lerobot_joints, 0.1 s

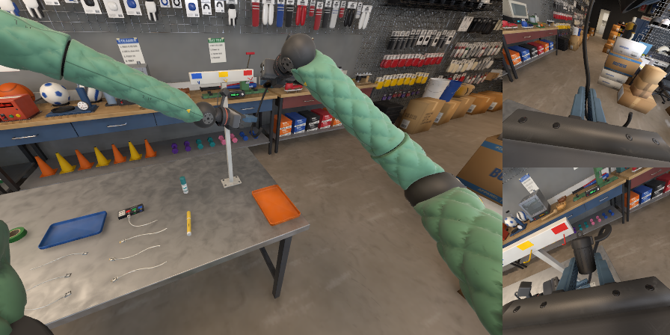R joints 77 15 -51 100 -139 77 46, 880 137 521, 74 48 -47, 46 -87 -15, 31. L joints -44 136 30 112 -66 -17 -1, 865 187 383, 69 -68 -25, -70 -71 0, 7. Torso joints 699. Camera 151 24 655, 80 19 -57, 23 -97 0
{"right_j1.pos": 77.1, "right_j2.pos": 14.9, "right_j3.pos": -51.0, "right_j4.pos": 100.1, "right_j5.pos": -138.7, "right_j6.pos": 77.2, "right_j7.pos": 45.6, "right_grip.pos": 28, "left_j1.pos": -44.4, "left_j2.pos": 136.4, "left_j3.pos": 30.0, "left_j4.pos": 112.0, "left_j5.pos": -65.8, "left_j6.pos": -17.5, "left_j7.pos": -0.7, "left_grip.pos": 7, "t1.pos": 698.7}

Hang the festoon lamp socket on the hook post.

{"right_j1.pos": 77.1, "right_j2.pos": 14.4, "right_j3.pos": -51.3, "right_j4.pos": 100.1, "right_j5.pos": -139.2, "right_j6.pos": 77.3, "right_j7.pos": 46.0, "right_grip.pos": 23, "left_j1.pos": -44.4, "left_j2.pos": 136.3, "left_j3.pos": 30.0, "left_j4.pos": 112.0, "left_j5.pos": -65.9, "left_j6.pos": -17.4, "left_j7.pos": -0.6, "left_grip.pos": 4, "t1.pos": 698.7}
